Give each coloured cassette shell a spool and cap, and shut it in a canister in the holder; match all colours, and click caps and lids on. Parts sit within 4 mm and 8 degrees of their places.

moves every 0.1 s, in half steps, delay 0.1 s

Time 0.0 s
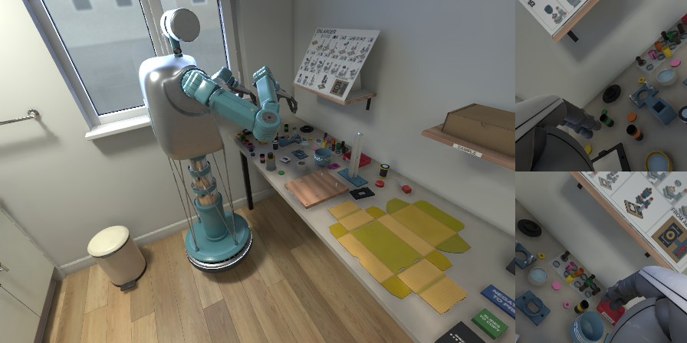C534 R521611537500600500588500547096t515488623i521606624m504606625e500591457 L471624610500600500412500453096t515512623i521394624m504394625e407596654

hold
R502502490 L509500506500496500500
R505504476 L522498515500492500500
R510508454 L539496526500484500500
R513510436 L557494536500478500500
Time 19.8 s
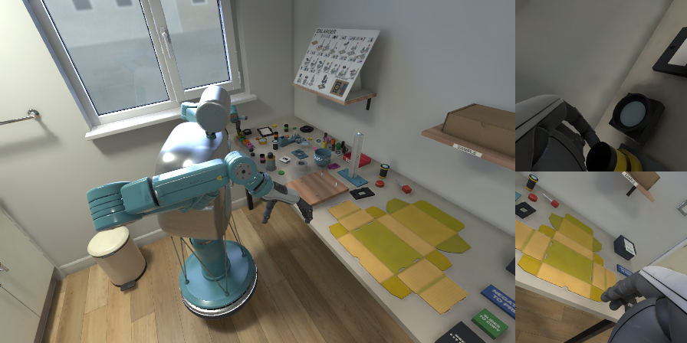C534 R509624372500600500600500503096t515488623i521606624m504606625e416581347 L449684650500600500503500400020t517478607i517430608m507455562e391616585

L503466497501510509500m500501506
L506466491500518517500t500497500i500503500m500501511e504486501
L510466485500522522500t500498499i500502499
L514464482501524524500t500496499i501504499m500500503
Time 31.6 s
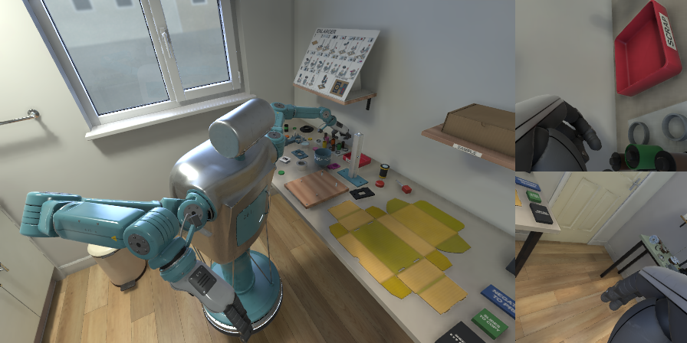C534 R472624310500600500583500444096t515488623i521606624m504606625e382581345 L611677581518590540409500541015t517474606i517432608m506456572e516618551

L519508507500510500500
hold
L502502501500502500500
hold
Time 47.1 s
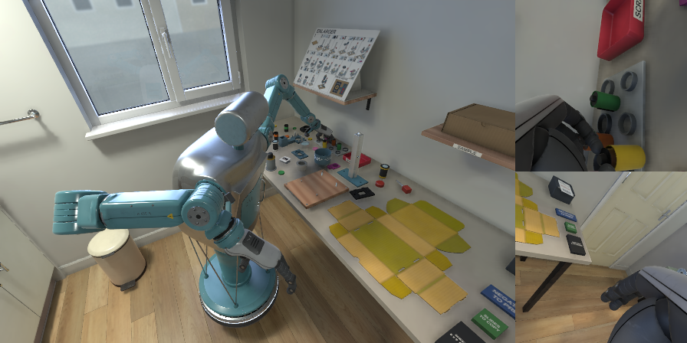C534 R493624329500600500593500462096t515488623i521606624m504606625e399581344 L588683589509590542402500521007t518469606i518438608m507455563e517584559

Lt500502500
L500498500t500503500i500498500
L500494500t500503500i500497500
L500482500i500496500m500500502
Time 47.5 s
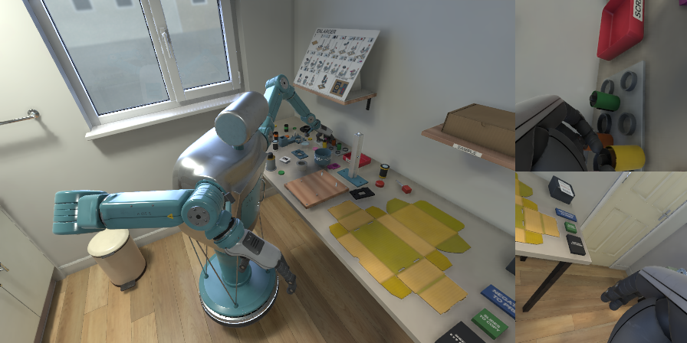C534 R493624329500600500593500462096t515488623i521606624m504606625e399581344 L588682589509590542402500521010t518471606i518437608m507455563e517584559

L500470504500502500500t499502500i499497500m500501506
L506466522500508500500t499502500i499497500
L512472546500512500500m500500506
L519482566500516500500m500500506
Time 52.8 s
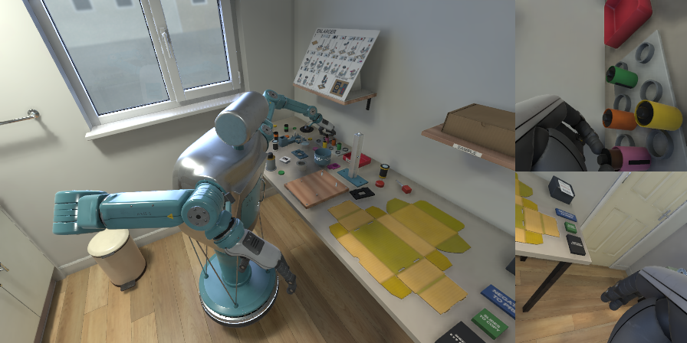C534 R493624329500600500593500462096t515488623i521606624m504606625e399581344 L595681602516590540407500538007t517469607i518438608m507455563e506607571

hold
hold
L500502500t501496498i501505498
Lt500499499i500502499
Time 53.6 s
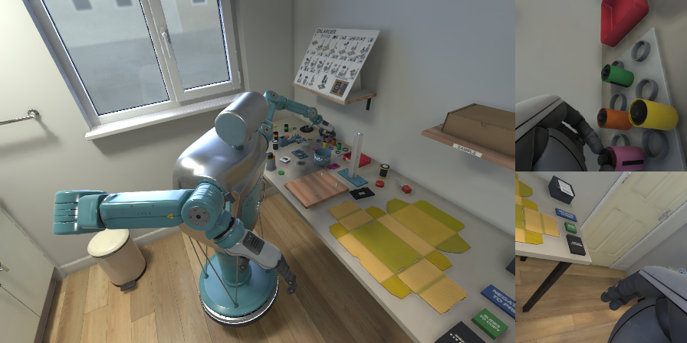C534 R493624329500600500593500462096t515488623i521606624m504606625e399581344 L596682602516590541408500538009t518470607i518438608m507455563e506607571

L499484502t499503500i499495500m500501503
L497472501500496500500t499501500m500501507
L494476504496486500500m500501508
L488484508493474501500t500502499i500498499m500500506
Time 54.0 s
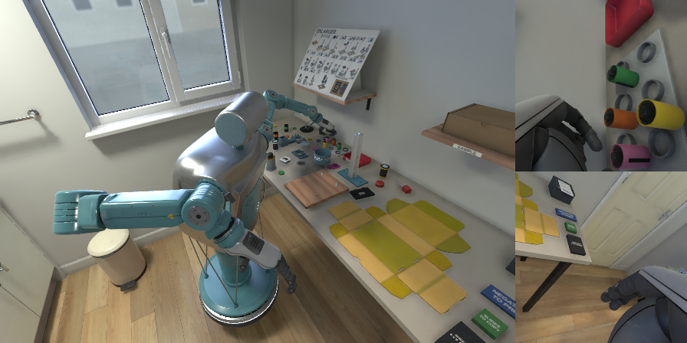C534 R493624329500600500593500462096t515488623i521606624m504606625e399581344 L595679602516590541407500537014t517473607i517433608m507456566e505605571

L484494513490468503500t500505500i500496499m499500505
L481498516488466502500t500504500
L480502518488464502500m500500502
L478504517488462502500
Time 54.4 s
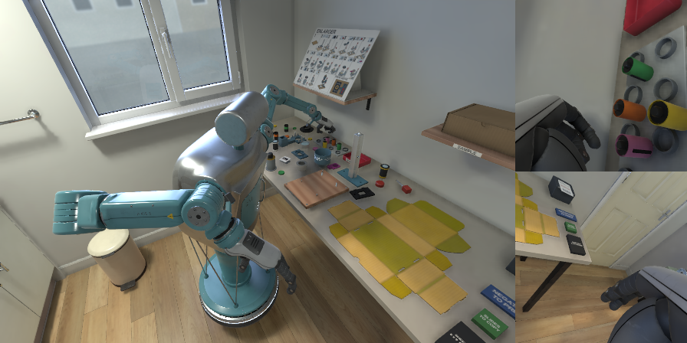C534 R493624329500600500593500462096t515488623i521606624m504606625e399581344 L592677605506593537401500516019t517477607i517429607m506457573e507598569

L480506518489462500500
L480506518490464498500
L478506517490464498500
L477508519490464498500
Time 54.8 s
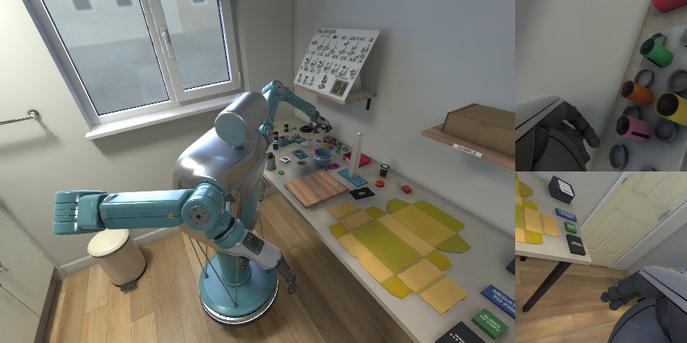C534 R493624329500600500593500462096t515488623i521606624m504606625e399581344 L587678608497595530401500489020t517478607i517429607m506457574e512592565

L477508519488464497500
L478508517489464496500
L478510517491464496500
L478512517491464496500
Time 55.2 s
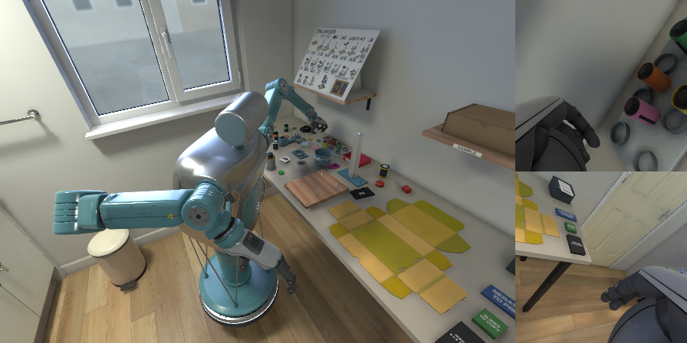C534 R493624329500600500593500462096t515488623i521606624m504606625e399581345 L581680612492598519409500460020t517478607i517429607m506457574e519588561

L480510518491464494500
L478512517491464494500
L478512517492464493500
L478514517492464493500
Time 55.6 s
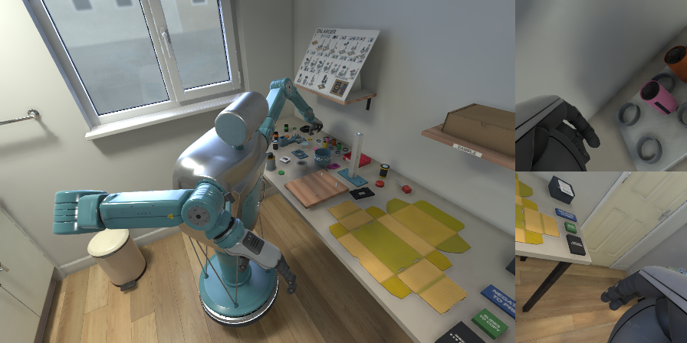C534 R493624329500600500593500462096t515488623i521606624m504606625e399581345 L578683615492599511421500439020t517478607i517429607m506457574e523588559

L479516515492464493500
L481518514492464493500
L485518511495468491500
L487516510497472492500
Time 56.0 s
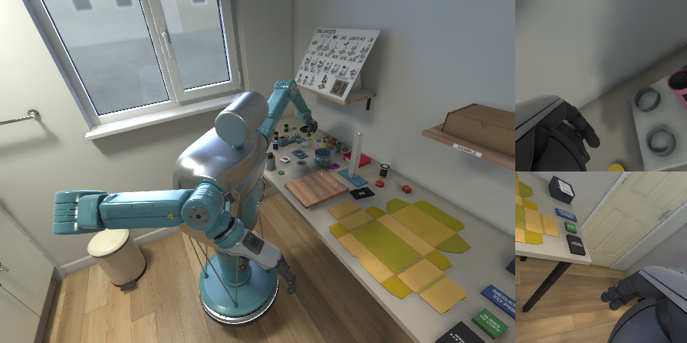C534 R493624329500600500593500462096t515488623i521606624m504606625e399581344 L573686618496600503440500420020t517478607i517429607m506457574e527589557

L491512505498480495500
L497510503499486497500
hold
hold
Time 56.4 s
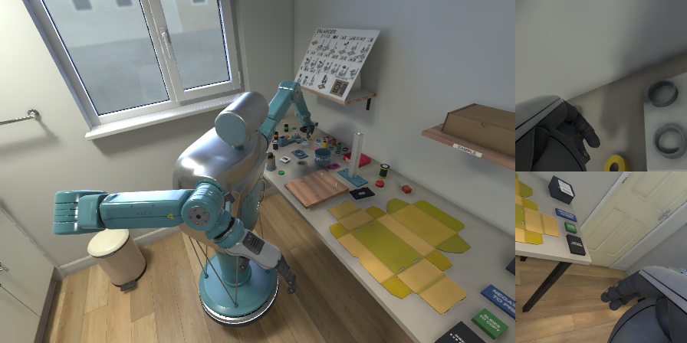C534 R493624329500600500593500462096t515488623i521606624m504606625e399581344 L572689619500600501453501412020t517478607i517429607m506457574e532591555

hold
L498500499
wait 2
L500504500498500499500
L498510499
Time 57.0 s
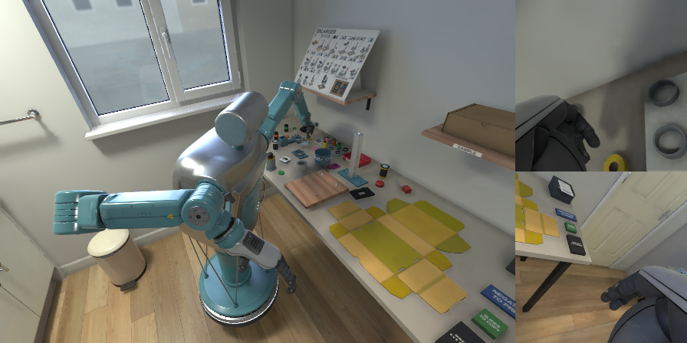C534 R493624329500600500593500462096t515488623i521606624m504606625e399581344 L572689619500600501454501411020t517478607i517429607m506457574e532591555

L497512501
L499512502
L500512500
L498512499
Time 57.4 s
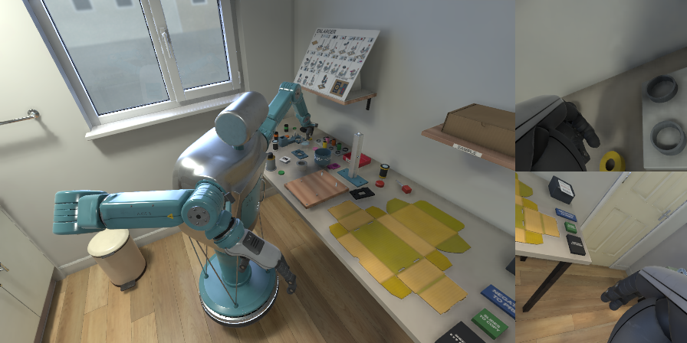C534 R493624329500600500593500462096t515488623i521606624m504606625e399581344 L571692619500600500454500411020t517478607i517429607m506457574e532593556

L500512500
L500512500
L500510500
L500510500
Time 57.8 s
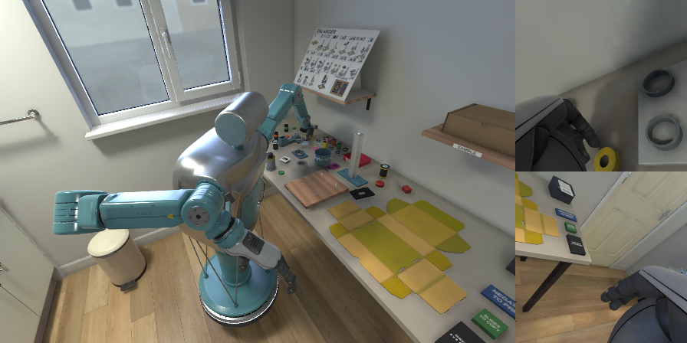C534 R493624329500600500593500462096t515488623i521606624m504606625e399581344 L571694619500600500454500411020t517478607i517429607m506457574e533594556

L500512500
L500512500
L500500500
hold
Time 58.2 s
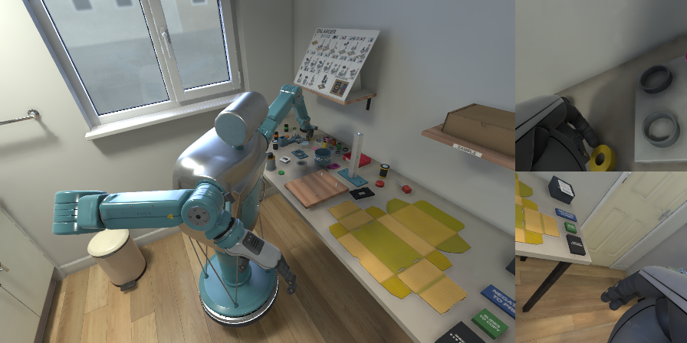C534 R493624329500600500593500462096t515488623i521606624m504606625e399581344 L571696619500600500454501411020t517477606i517429607m506457574e533596556

hold
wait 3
Lt500499500
L501502498t500495500i500504501
L501504498499498502500
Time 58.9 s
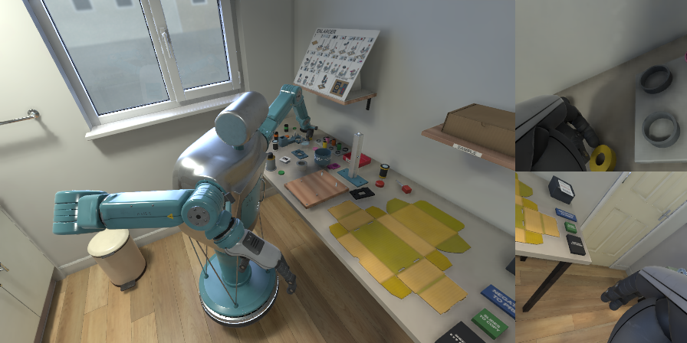C534 R493624329500600500593500462096t515488623i521606624m504606625e399581344 L571695619500600500454500411018t517476606i517429607m506457574e533595556

Li500505500
L498504499i500505500
Lt500502500i500500501
Lt500501499i500501499
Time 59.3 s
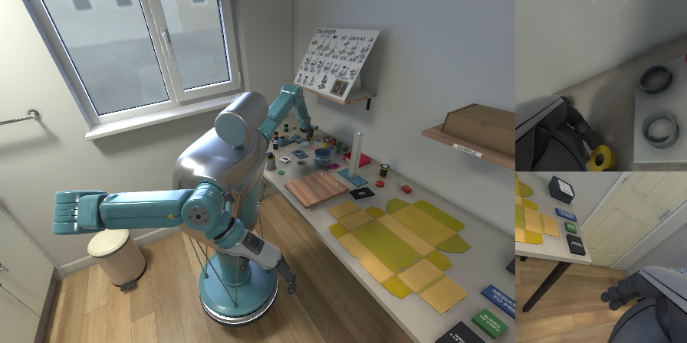C534 R493624329500600500593500462096t515488623i521606624m504606625e399581344 L571695619500600500455500411013t517473607i517434607m506457574e534595556

Lt500498499i500503499m500500497
Lt501495498i501504498
L500500500m500500497
L501490498498504499500t501495499i501505499m500500497
L504474495498510499500t500495499m500500497
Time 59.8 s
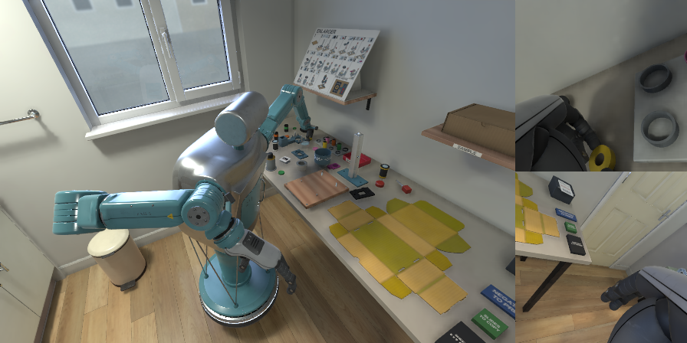C534 R493624329500600500593500462096t515488623i521606624m504606625e399581344 L571696619499600500454499411013t518473606i518434607m507457571e534596556

L511462483500518500500m500500497
L518460466500526500500t500495498i501506498m500500497
L526462452500532500500
L531466444500536500500m500500497
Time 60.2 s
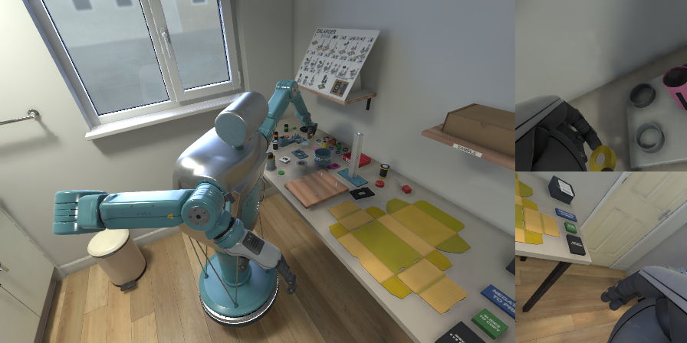C534 R493624329500600500593500462096t515488623i521606624m504606625e399581344 L575687612500600499439499421012t517473606i518434607m507456566e527587556

L535472439500536500500
L537476435500536500500
L537478435498538499500m500499498
L536482437498536499500
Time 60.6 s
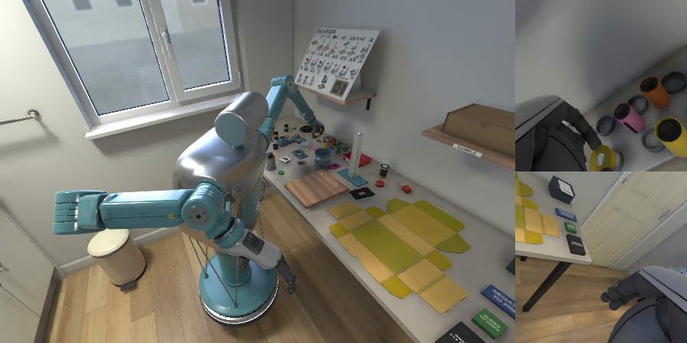C534 R493624329500600500593500462096t515488623i521606624m504606625e399581344 L581682601500600500422500438012t517473606i518434608m507456564e523583556

L534484443498532499500
L528488451500528500500e475504514
L521492463500522500500e480506513
L512496477498514499500
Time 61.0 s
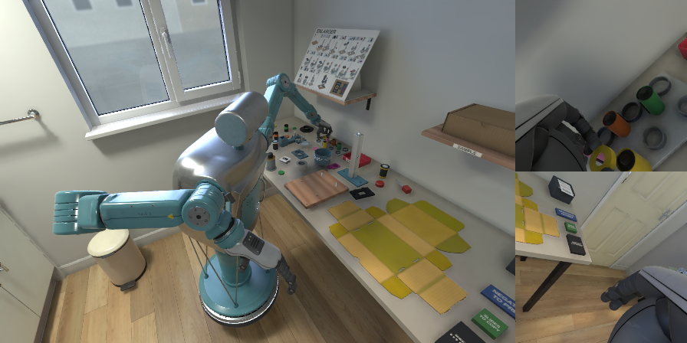C534 R493624329500600500593500462096t515488623i521606624m504606625e399581344 L588679589500600500409500458013t517473606i518434608m507455563e517582558

L507498488
hold
L501500498500500500500
hold
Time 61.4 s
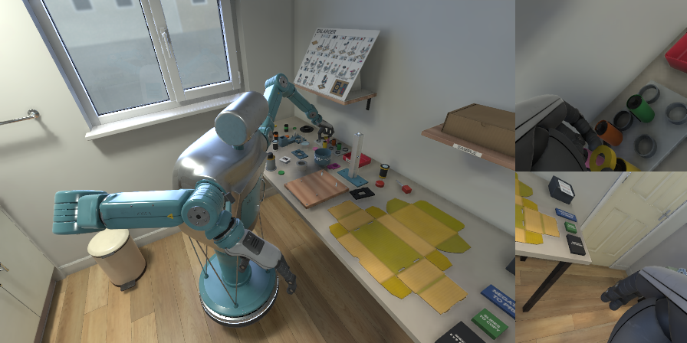C534 R493624329500600500593500462096t515488623i521606624m504606625e399581344 L589678587500600499408500461013t517473606i518434608m507455563e516583559

hold
L497512501
L495522502502500501500
L497526501
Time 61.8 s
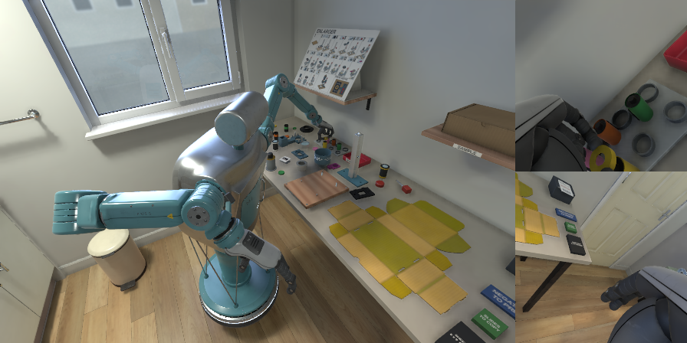C534 R493624329500600500593500462096t515488623i521606624m504606625e399581344 L589680587500600499408500461013t517473606i518434608m507455563e517583559

L500520500
L500514500
L500512500
L500510500
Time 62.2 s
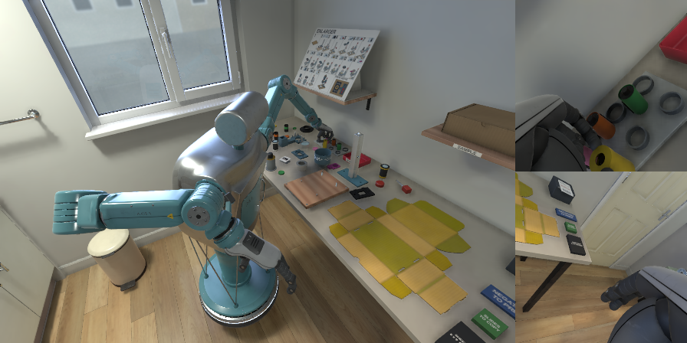C534 R493624329500600500593500462096t515488623i521606624m504606625e399581344 L588684587500600500408500461013t517473606i518434607m507455563e520585558

L500510500
hold
hold
Lt500497499i500505499
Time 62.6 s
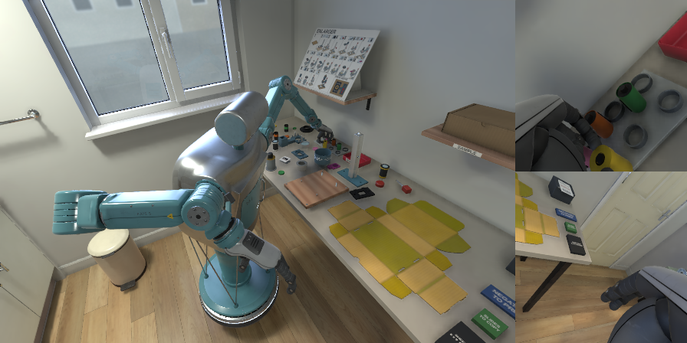C534 R493624329500600500593500462096t515488623i521606624m504606625e399581344 L589685587500600500408500461013t517472606i518434607m507455563e521585558

L499500502t500499500i500502500
Lt500501500i500499500
Lt500502500
L500500500t500502500i500498500
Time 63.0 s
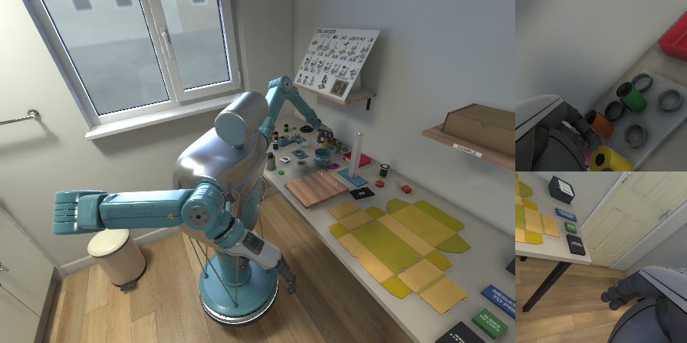C534 R493624329500600500593500462096t515488623i521606624m504606625e399581344 L588685587500600500408500461014t517474607i518433608m507455563e521585558

L500496500t500503500i500498500
L500490500i500498500
L500484500t500501500m500501503
L500484500m500501507
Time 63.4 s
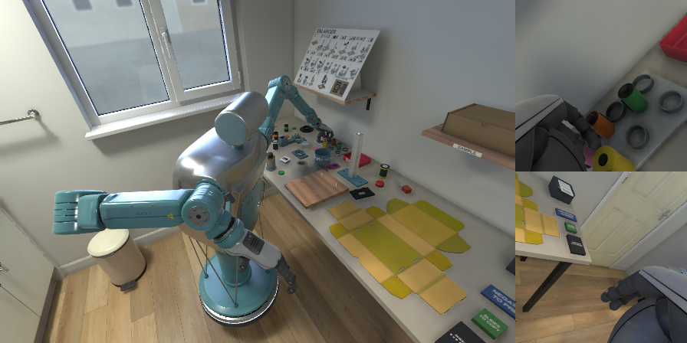C534 R493624329500600500593500462096t515488623i521606624m504606625e399581344 L588684587500600500408500461018t517476607i518431608m507455563e520585558

L500490500t500497500i500503500m500501511
Lt500495500i500505500
L501502498t500495500
hold
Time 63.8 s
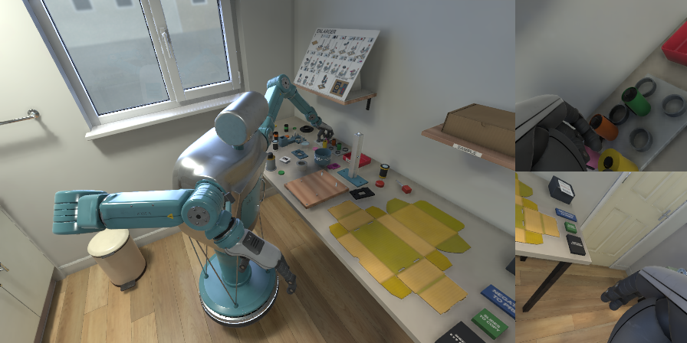C534 R493624329500600500593500462096t515488623i521606624m504606625e399581344 L588682587500600500408500461012t518473607i518434608m507457574e519584558

Lt500502500
Lt500499499i501504499m500500499
Lt500500499i500501500m500499500
Lt500499499i500502499
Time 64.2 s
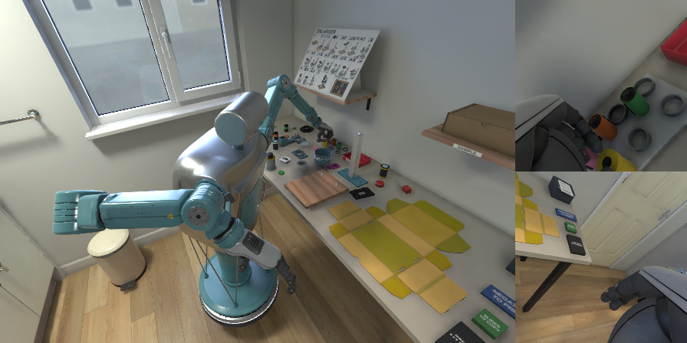C534 R493624329500600500593500462096t515488623i521606624m504606625e399581344 L588682587500600500408500461009t518471606i518438607m507457574e519584558

L499502502501502498500t500499500i499498500m500500501
hold
L500506500
L500512500
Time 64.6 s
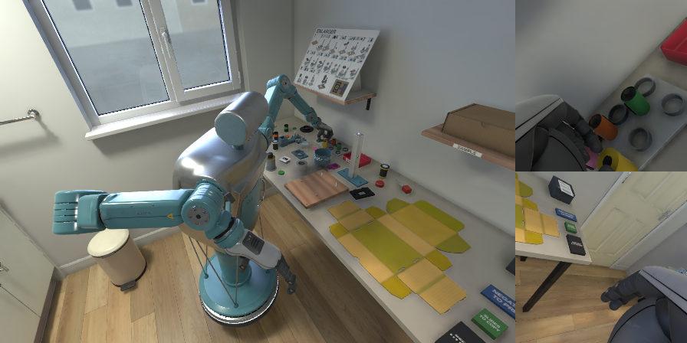C534 R493624329500600500593500462096t515488623i521606624m504606625e399581344 L588682587501600501408501462009t517470606i518436607m507457575e519584559

L498520499
L496528499i500500501
L494536498t500500501
L492544499i500499502
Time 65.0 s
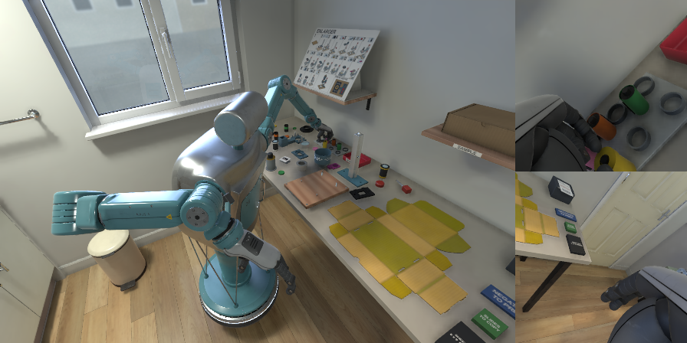C534 R493624329500600500593500462096t515488623i521606624m504606625e398581344 L589684587502600501408502462008t517469604i518436606m507457575e520585558

L492544499t501499501i500501501m500500499
L492542499t501497501i500504501m500500497
Lt502494500i501507500
Lt501493500i501508500m500500497
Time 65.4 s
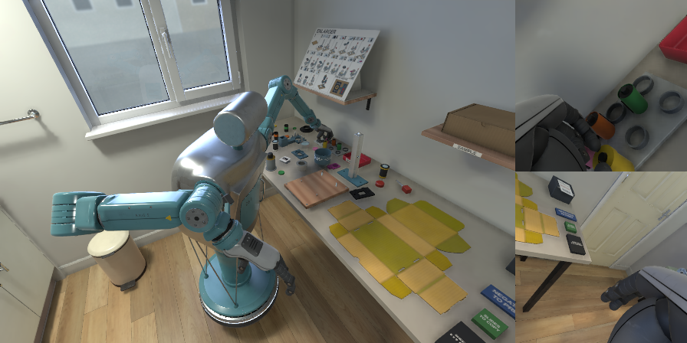C534 R493624328500600500593500462096t515488623i521606624m504606625e399581344 L588684587503600501408503462006t517468603i518436604m507457573e521585558

Lt501494500i500506500m500500497
L497520501t501495501i500503501m500500497
L499496502t501497502i500502502m500500497
L501486503t501501503m500500497
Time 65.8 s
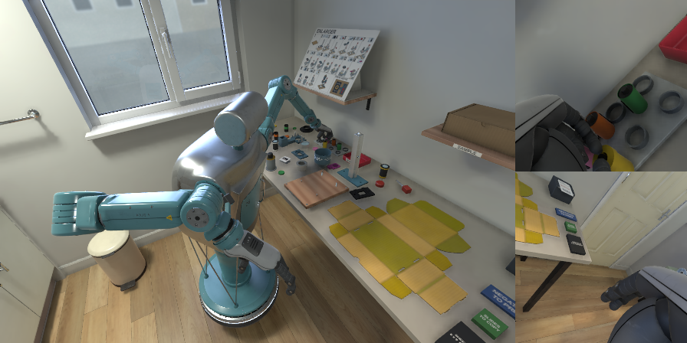C534 R493624329500600500593500462096t515488623i521606624m504606625e399581344 L589684587501600500408501462000t517463603i519441604m507457568e520585559

L500486500t500501502i499499502
Lt500503502i499498502
L500496500t500507502i499494502m500500503
Lt499510502i498490501m500500506
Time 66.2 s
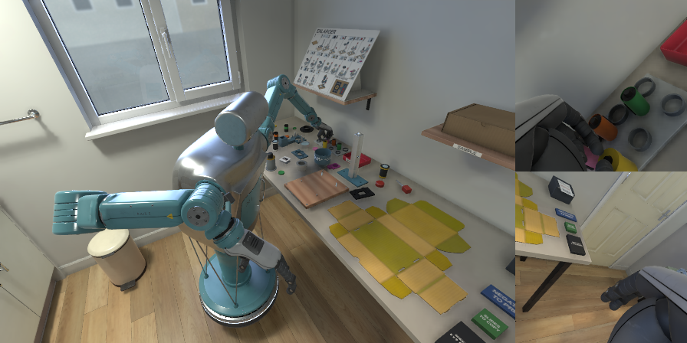C534 R493624329500600500593500462096t515488623i521606624m504606625e398581344 L588682587500600500408501462002t518465605i518440607m507457567e518584559

Lt499510501m499500506
Li499495500m499500505
hold
Li500499500m500500501
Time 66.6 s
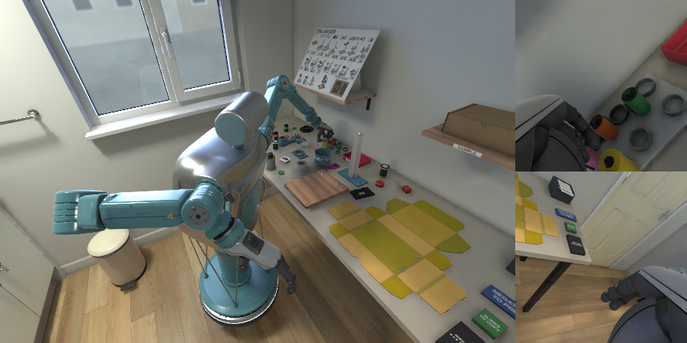C534 R493624329500600500593500462096t515488623i521606624m504606625e398581344 L588682587500600501408501462018t517476607i517430608m506457574e518584559

L501500498
hold
L503508499498498499500
L503518499t500499500i500501500
L500520500t501495500i501505500
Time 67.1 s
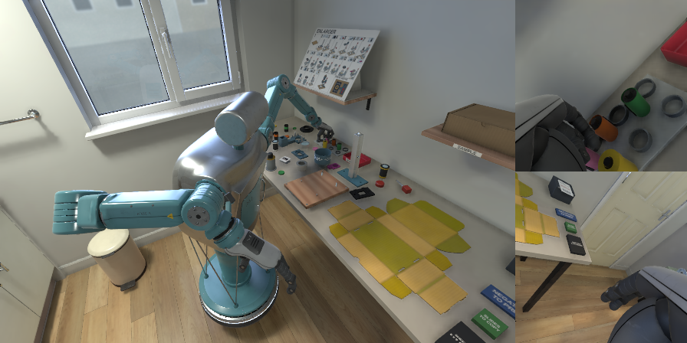C534 R493624329500600500593500462096t515488623i521606624m504606625e398581344 L589682587501600500408501461018t517477607i517430608m506457574e519584559

L500514500
Li500505500
L500502500t500502500i499500500
Lt499500499i500502499m500500499
